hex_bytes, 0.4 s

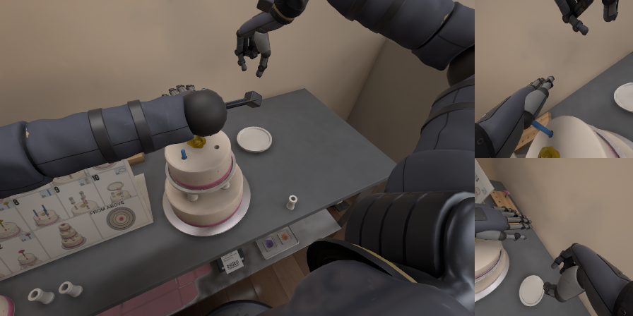R 35 258 519, 1 100 0, -76 1 65, 18, tips 16 23 124, 15 70 125, 6 43 74, -10 41 66, -21 39 60. L -105 358 428, -13 95 30, 38 33 -86, 30, tips 55 -104 75, 26 -143 97, 4 -153 102, -17 -145 97, -40 -123 85. Base. Head -35 49. Camera 586, 0 75 66, 100 0 0

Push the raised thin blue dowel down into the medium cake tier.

800800800800800800CF08008008008008008008008008008008008008008008007F783588A800800800B08800800800800800800800800800800800800800800800800800800800800
